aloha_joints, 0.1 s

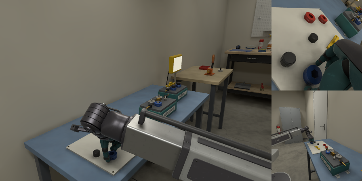R joints -38 103 121 -37 -98 79, 597 286 825, 0 0 -100, 66 -75 0, 28, tips 15 15 122, 15 80 123, 6 36 86, -9 31 78, -18 32 70. Torso joints 390. Base. Camera 53 509 1255, 81 -50 -31, -53 -85 -2
[-0.658, 1.799, 0.121, -0.650, -1.714, 1.376, 0.31, 0.015, 0.015, 0.122, 0.015, 0.080, 0.123, 0.006, 0.036, 0.086, -0.009, 0.031, 0.078, -0.018, 0.032, 0.070, 0.390, 0.000, 0.000, 0.000]

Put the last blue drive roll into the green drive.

[-0.658, 1.799, 0.121, -0.650, -1.714, 1.376, 0.24, 0.015, 0.019, 0.122, 0.015, 0.074, 0.123, 0.006, 0.036, 0.086, -0.009, 0.031, 0.077, -0.018, 0.032, 0.070, 0.390, 0.000, 0.000, 0.000]
